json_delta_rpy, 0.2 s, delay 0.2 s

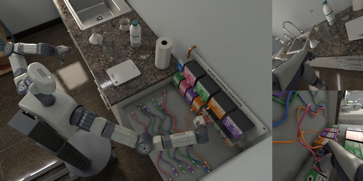R 449 -821 104, 54 -52 -67, 54 82 -20, 2, tips 16 35 124, 17 59 125, 7 45 63, -10 43 56, -22 42 51. L 400 199 272, 0 0 -100, -100 0 0, 96, tips 15 12 123, 21 -106 124, 4 -106 125, -13 -107 122, -28 -104 102. Base. Camera -152 -688 1375, 42 26 -87, 47 -88 -4

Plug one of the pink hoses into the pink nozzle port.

{"right": {"position": {"x": 2.0, "y": -1.6, "z": -0.3}, "grip": 0.00}}
